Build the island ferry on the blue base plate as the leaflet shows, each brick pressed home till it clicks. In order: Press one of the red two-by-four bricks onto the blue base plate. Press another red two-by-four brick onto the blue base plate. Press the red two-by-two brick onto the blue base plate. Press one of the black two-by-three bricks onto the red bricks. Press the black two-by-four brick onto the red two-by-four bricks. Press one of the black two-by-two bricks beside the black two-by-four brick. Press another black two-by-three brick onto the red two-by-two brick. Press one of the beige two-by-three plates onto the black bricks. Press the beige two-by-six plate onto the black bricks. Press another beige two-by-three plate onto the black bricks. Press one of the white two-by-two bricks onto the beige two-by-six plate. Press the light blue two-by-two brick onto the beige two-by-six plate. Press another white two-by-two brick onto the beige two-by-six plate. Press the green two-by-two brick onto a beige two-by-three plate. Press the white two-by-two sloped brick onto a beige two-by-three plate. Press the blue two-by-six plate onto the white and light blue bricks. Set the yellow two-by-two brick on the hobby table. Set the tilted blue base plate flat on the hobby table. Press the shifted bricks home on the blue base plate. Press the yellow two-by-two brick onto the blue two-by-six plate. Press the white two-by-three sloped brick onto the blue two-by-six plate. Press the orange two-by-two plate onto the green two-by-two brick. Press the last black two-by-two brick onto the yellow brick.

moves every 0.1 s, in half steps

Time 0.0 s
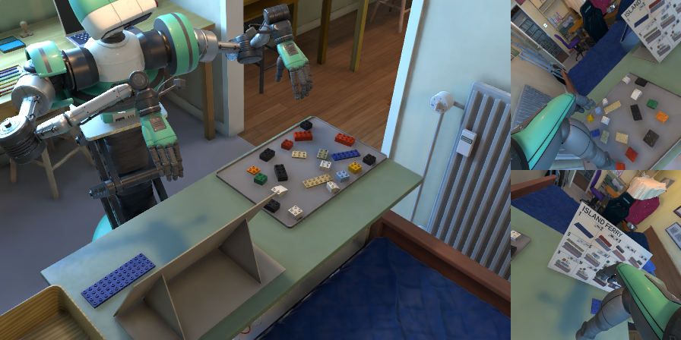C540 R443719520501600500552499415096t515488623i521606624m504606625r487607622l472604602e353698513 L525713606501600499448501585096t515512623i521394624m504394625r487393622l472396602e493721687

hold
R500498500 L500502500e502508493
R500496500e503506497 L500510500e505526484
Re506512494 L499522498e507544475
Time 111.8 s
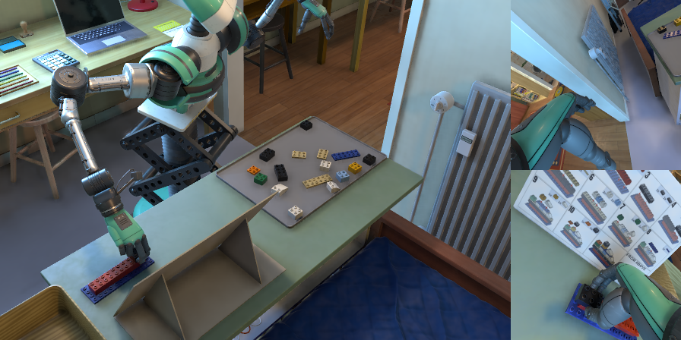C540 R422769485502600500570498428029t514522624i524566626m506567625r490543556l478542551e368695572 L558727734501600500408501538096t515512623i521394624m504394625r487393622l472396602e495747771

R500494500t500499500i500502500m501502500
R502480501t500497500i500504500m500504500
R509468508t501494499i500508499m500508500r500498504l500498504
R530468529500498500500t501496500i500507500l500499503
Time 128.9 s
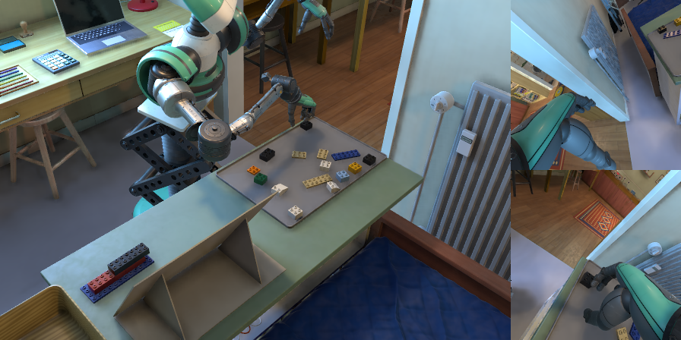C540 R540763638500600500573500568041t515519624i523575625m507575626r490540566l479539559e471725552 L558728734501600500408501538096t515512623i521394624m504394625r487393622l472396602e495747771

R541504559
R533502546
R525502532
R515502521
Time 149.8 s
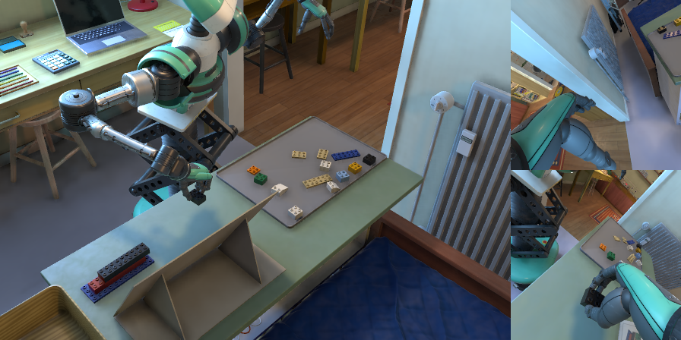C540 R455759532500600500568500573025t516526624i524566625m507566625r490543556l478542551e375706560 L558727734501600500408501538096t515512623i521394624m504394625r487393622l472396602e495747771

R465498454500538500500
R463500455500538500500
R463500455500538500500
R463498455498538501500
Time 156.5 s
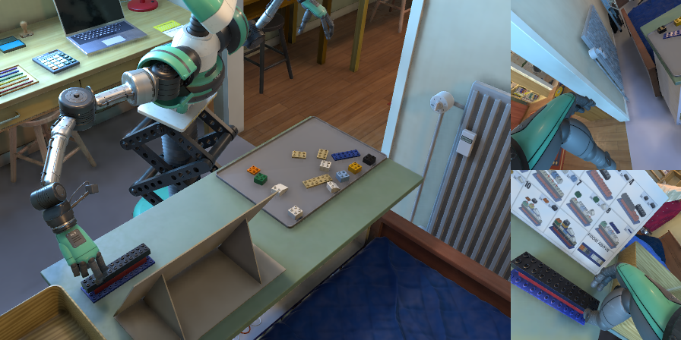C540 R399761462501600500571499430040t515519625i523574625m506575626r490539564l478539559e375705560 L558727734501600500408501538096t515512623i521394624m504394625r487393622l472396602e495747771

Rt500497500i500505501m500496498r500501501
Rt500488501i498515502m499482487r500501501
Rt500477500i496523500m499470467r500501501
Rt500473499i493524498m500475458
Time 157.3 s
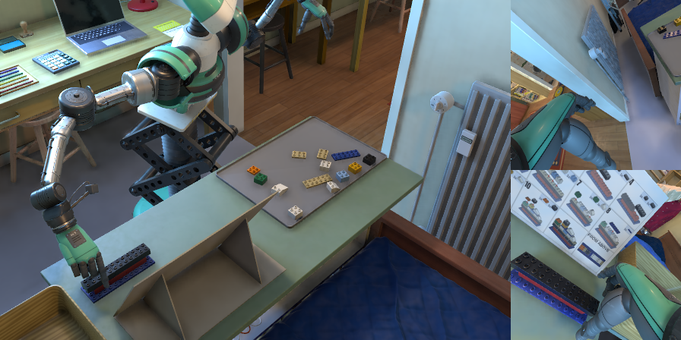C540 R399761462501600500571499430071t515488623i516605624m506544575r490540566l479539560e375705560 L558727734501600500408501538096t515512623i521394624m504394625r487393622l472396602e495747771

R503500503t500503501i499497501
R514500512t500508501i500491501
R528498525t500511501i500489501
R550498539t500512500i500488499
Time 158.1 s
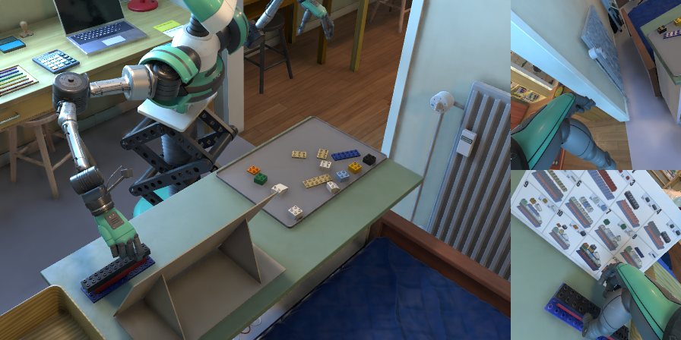C540 R421761480500600500574500432033t517512614i516578609m506544575r490540566l479539560e369698569 L558727734501600500408501538096t515512623i521394624m504394625r487393622l472396602e495747771

R588500569500486500500t500509489i501490496
R588500569500484500500t501511496i501494499
R588500569502484499500t501510499i501495500e507474502
R588498569501484498500t500502499i500498499
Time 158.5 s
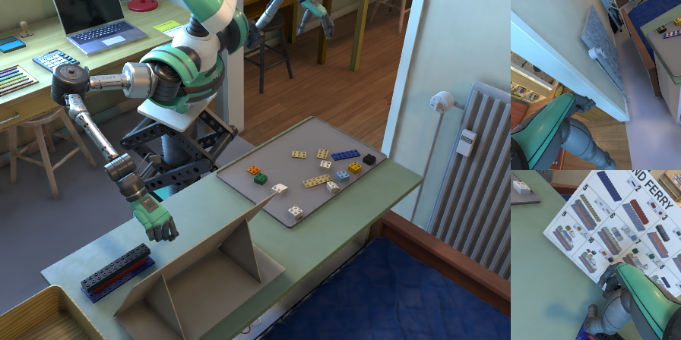C540 R440761494500600500581500441018t517524607i517570607m506544574r490540566l479539560e369693571 L558728734501600500408501538096t515512623i521394624m504394625r487393622l472396602e495747771

R588500569502484499500t500506498i502490497m500500497r500500498l500500498
R588500569502484499500t500499500i500498500m500500499r500500501l501500500
R588500569502484499500t501502500i500500501m500500501r500500501
R588498569499486498500t500504499i500497499m500500501r499500500l501500500
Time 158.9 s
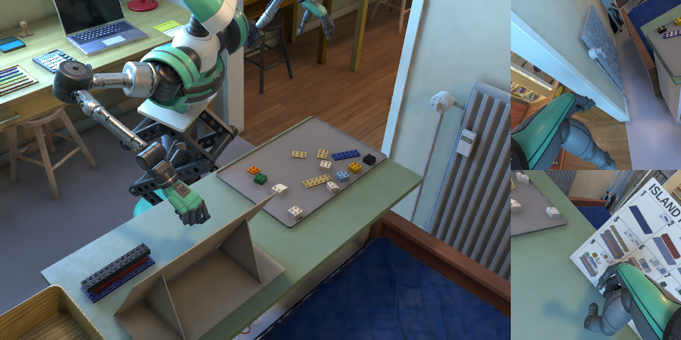C540 R459761509500600500587500451015t517525606i518567607m506543574r490540566l479539560e372688568 L558727734501600500408501538096t515512623i521394624m504394625r487393622l472396602e495747771

R588500569499486498500t500501500i499502501m500500501r499500500l499500500
R586500570502484499500l499500500
R587500572502484499500t500498501r500500501
R585500574500484500500i500501500l501500500
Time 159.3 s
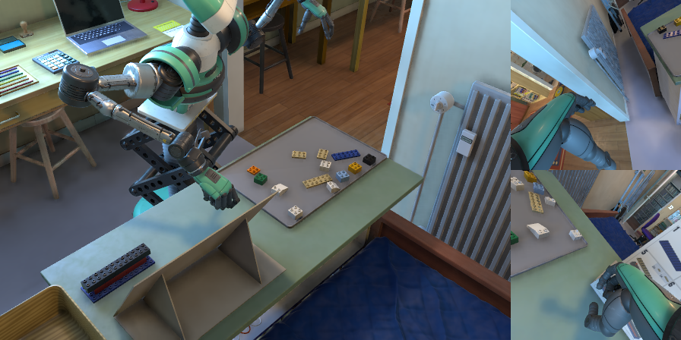C540 R478761525500600500592500461014t517526606i517568608m506543574r490540566l478539560e379687561 L558727734501600500408501538096t515512623i521394624m504394625r487393622l472396602e495747771

R584500575500484500500
R582500577500486500500
R580502578500490500500e547544448
R580502578501494498500
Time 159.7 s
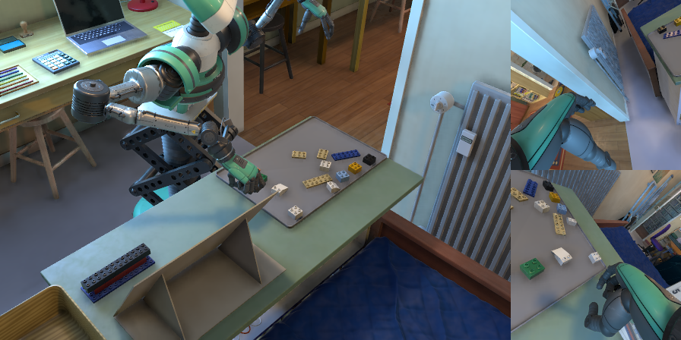C540 R496761541499600500595501470014t517526606i517568608m506543574r490540566l479539560e389693551 L558727734501600500407501538096t515512623i521394624m504394625r487393622l472396602e495747771

R580500578
R577502581
R577502581
R579502580
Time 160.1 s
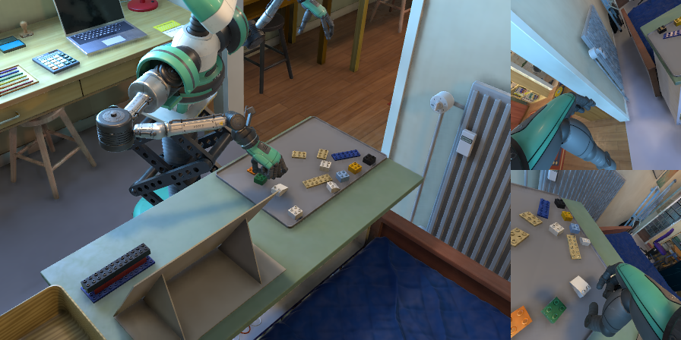C540 R513762559500600501595500470014t517526606i517568608m506543574r490540566l479539560e405709540 L558727734501600500408501538096t515512623i521394624m504394625r487393622l472396602e495747771

R579502580
R578502583e622588494
R578502583e624572508
R578502583498498501500
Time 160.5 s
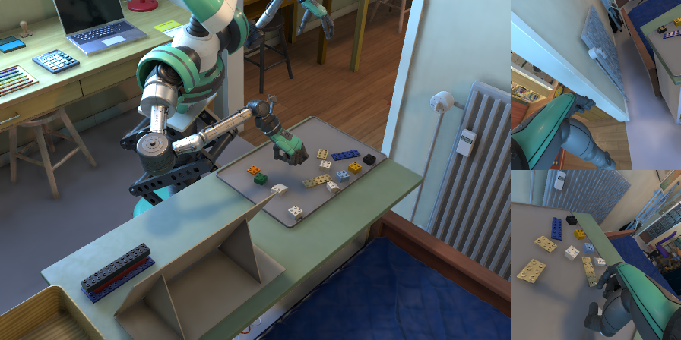C540 R530762576500600501595500470014t517526606i517568608m506543574r490540566l479539560e431728538 L558727734501600500408501538096t515512623i521394624m504394625r487393622l472396602e495747771

R578500583
R578502583
R577502581
R572506578
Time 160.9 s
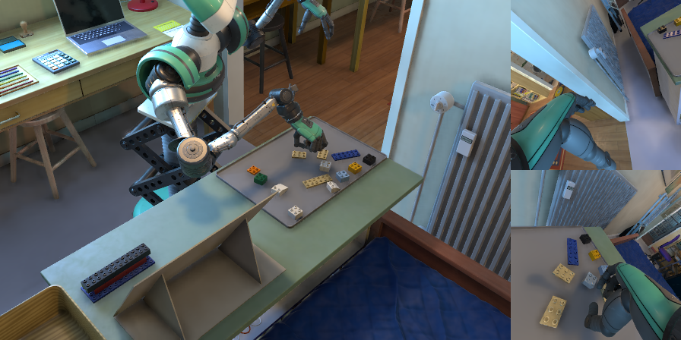C540 R547763593499600500596501471014t517526606i517568608m506543574r490540566l479539560e456737547 L558728734501600500408501538096t515512623i521394624m504394625r487393622l472396602e495747771

R565506570e580508549
R553508557e562502540
R541512544
R523518527
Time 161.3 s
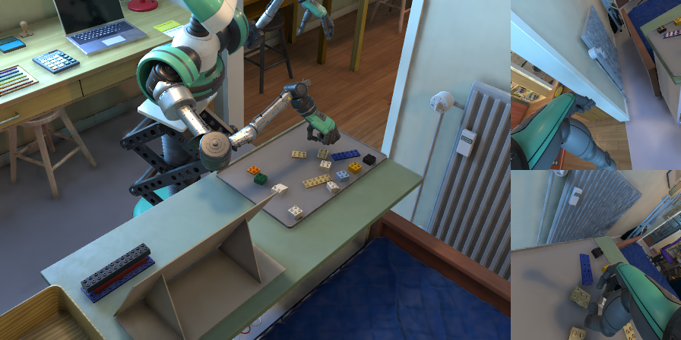C540 R557766605499600500596501471014t517526606i517568608m506543574r490540566l479539560e471738557 L558728734501600500408501538096t515512623i521394624m504394625r487393622l472396602e495747771

R509516510
R501512502
R500504500
hold
hold
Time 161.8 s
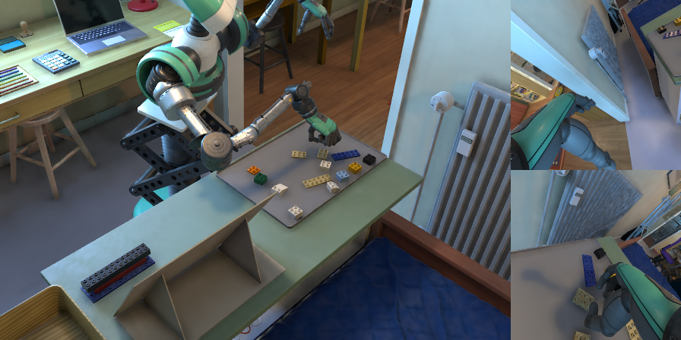C540 R558768605499600500596501471014t517526606i517568608m506543574r490540566l479539560e471740558 L558727734501600500408501538096t515512623i521394624m504394625r487393622l472396602e495747771

R502514499
R502530499
R502540501
R502540501
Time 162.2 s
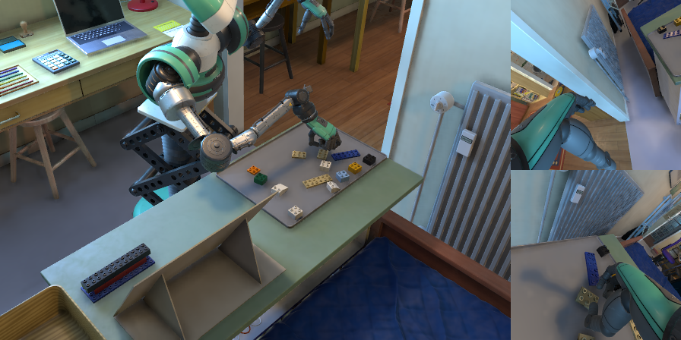C540 R559773605499600500596501471014t517526606i517568608m506543574r490540566l479539560e471742558 L558727734501600500408501538096t515512623i521394624m504394625r487393622l472396602e495747771

R502534501
R500522500
R500510500499500498500
R500504500
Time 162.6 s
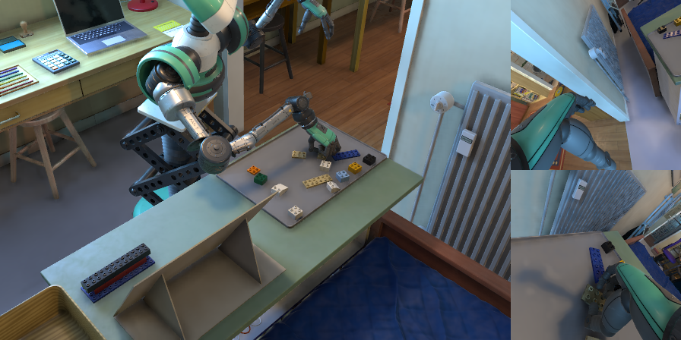C540 R559778605500600500596500471014t517526606i517568607m506543574r490540566l479539560e470744559 L558727734501600500408501538096t515512623i521394624m504394625r487393622l472396602e495747771

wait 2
R500498500
Rt500503500i500498500
R502498499t500505500i500495500
hold
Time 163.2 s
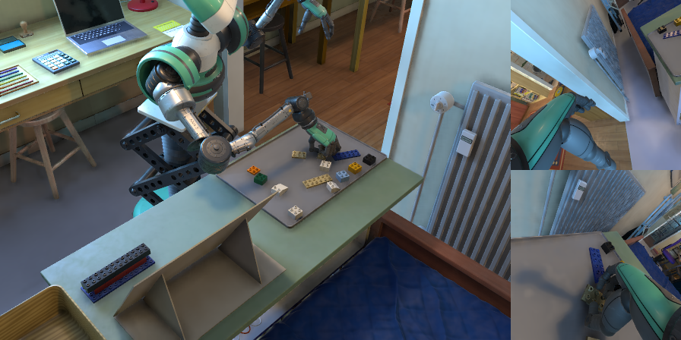C540 R559778605500600500596500471012t517528606i517566608m506543574r490540566l479539560e470744559 L558728734501600500408501538096t515512623i521394624m504394625r487393622l472396602e495747771

R500498500i500495500
Rt500499499i500499499
Rt501502498i501497498m500500498r500500498l500500498
Rt501504498i501496498m500500497r500500497
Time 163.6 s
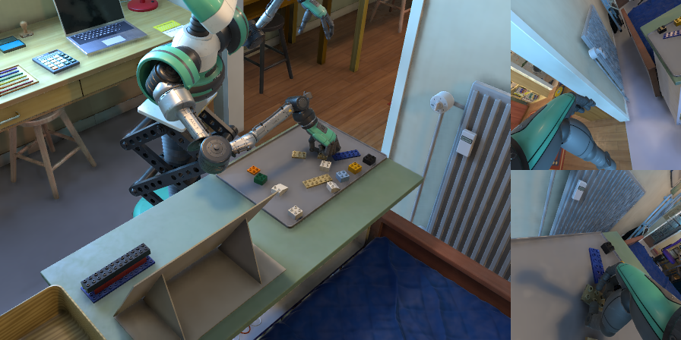C540 R559778605500600500596500471011t517528606i518564607m506543573r490540565l479539559e470744559 L558728734501600500408501538096t515512623i521394624m504394625r487393622l472396602e495747771

Rm500500497l501500497
Rt500505498i500495498m500500497r500500497
Rm500500497r500500497l501501497
Rm500500497
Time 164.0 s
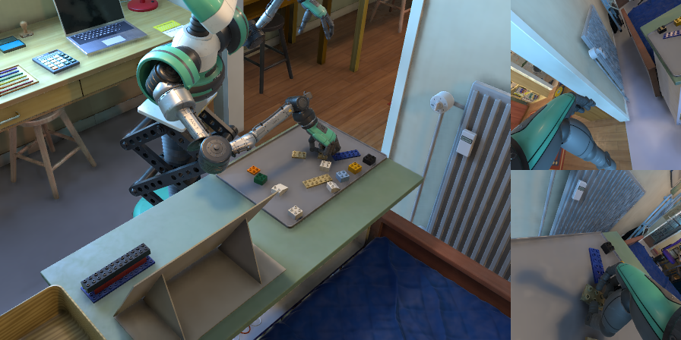C540 R559778605500600500596500471010t518529606i518564608m506543569r490540562l479540555e470744559 L558727734501600500408501538096t515512623i521394624m504394625r487393622l472396602e495747771

R500496500m500500497r500500497l500500498
R500482500m500500497l500500498
R497466497m500500497r500501497l500500498
R485450484
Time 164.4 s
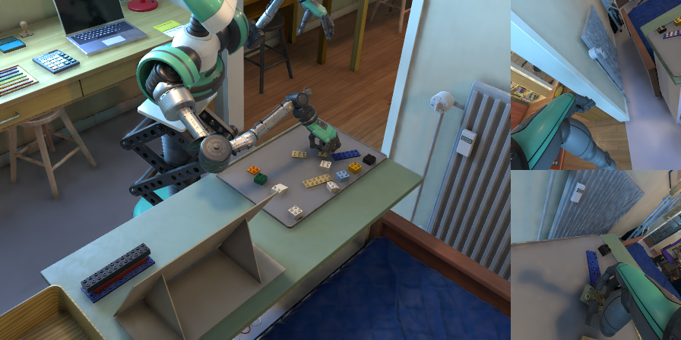C540 R559773605500600500596500471010t518529606i518564608m506543566r490541559l479540553e470743559 L558728734501600500408501538096t515512623i521394624m504394625r487393622l472396602e495747771

R469444468500502500500i501495498m500501497r500501498l500501498e478474469
R450454446e452474454
R435470430501504502500e429478446
R426482422501506502500m500501499r500501499l500501499
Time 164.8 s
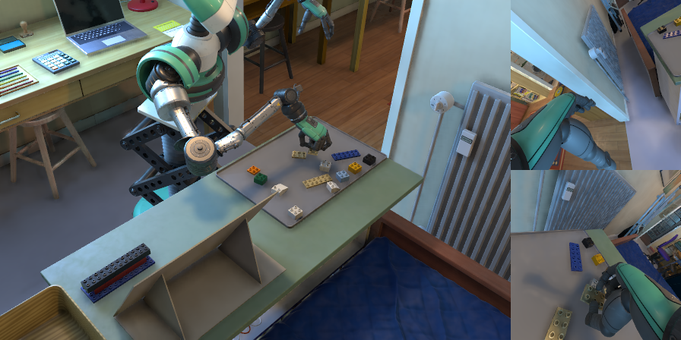C540 R547764593500600500595500468011t517529606i518564608m506544563r490541557l478541552e461738550 L558727734501600500408501538096t515512623i521394624m504394625r487393622l472396602e495747771

R424488423501508502500
R424492423500510500500
R426494422500512500500r499501499
R426494422501512502500
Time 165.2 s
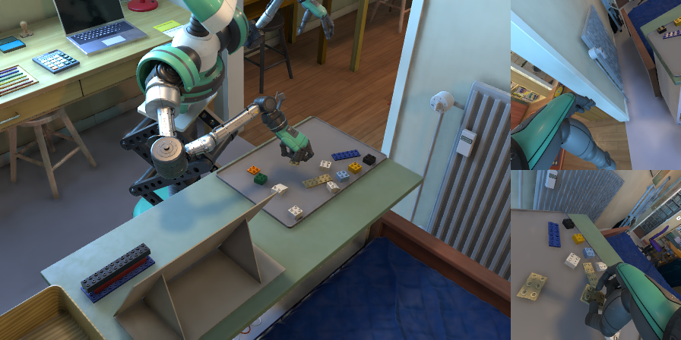C540 R531763576501600500592499461011t517529606i518564608m506545563r490542556l478542551e439732541 L558728734501600500408501538096t515512623i521394624m504394625r487393622l472396602e495747771

R426494422501512502500
R424494423501512502500
R424494423500512500500
R424494423500512500500
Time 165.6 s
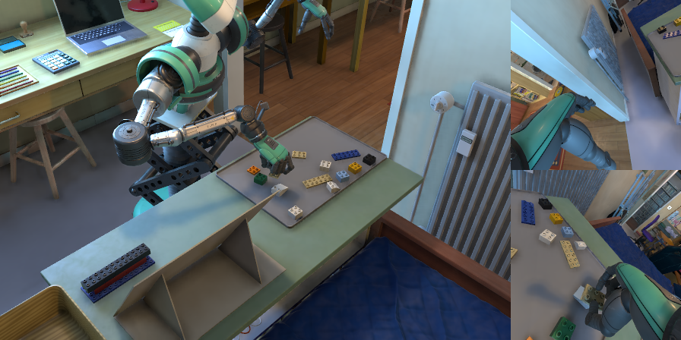C540 R515762559501600500588499453011t517529606i518564608m506545563r489543556l478542551e416719538 L558727734501600500408501538096t515512623i521394624m504394625r487393622l472396602e495747771

R424492423501512502500
R423494425501512502500e409410536
R423494425500512500500
R421494426500512500500
